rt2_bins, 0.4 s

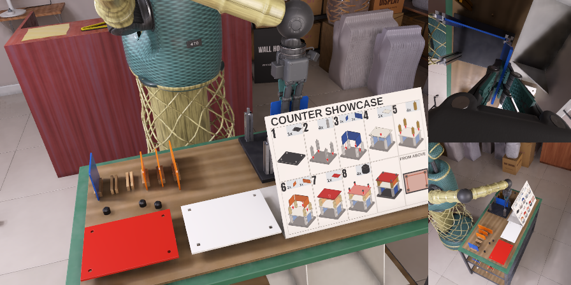R 748 67 1012, -2 0 -100, 99 -16 -2, 3. Camera 1474 -425 1491, -78 29 -56, 39 92 -8

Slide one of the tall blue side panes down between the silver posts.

0 132 127 119 129 122 128 255
